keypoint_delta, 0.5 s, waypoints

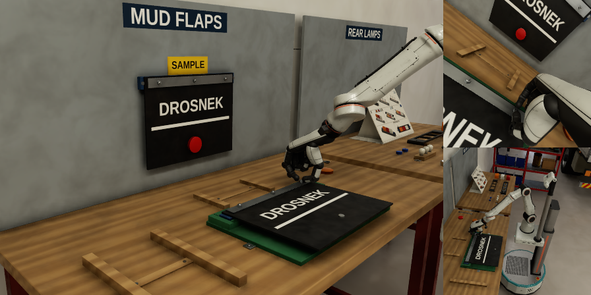R 264 416 1264, -1 100 0, -71 -1 71, 2, tips 24 50 154, 25 84 157, 9 62 101, -14 57 90, -30 56 81. Base. Camera 460, 0 23 97, 100 -1 0

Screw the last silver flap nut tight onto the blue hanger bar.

R500500500496500503504500497t500499500i500495500m500500505r500500504l500500503 B500500500
